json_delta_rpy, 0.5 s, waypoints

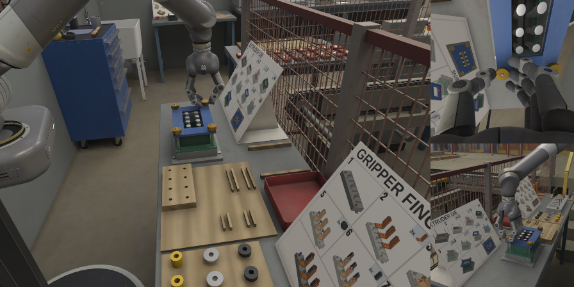R 653 220 996, 0 0 -100, -94 34 0, 25, tips 0 -25 176, 30 20 178, 0 23 178, -30 20 178. Base. Camera 340 -745 1427, 29 80 -53, 93 -36 -4

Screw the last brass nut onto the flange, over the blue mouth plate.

{"arm": {"position": {"x": 0.4, "y": 0.5, "z": 0.2}, "rotation": {"roll": -0.1, "pitch": 0.0, "yaw": -59.5}, "grip": 0.05, "thumb": {"thumb_x": 0.0, "thumb_y": 12.7, "thumb_z": -4.3}, "index": {"index_x": 0.0, "index_y": -6.5, "index_z": -2.3}, "middle": {"middle_x": 0.0, "middle_y": -8.2, "middle_z": -2.2}, "ring": {"ring_x": 0.0, "ring_y": -6.5, "ring_z": -2.7}}, "base": {"forward": 0.1, "left": 0.0, "turn_left": 0.0}}
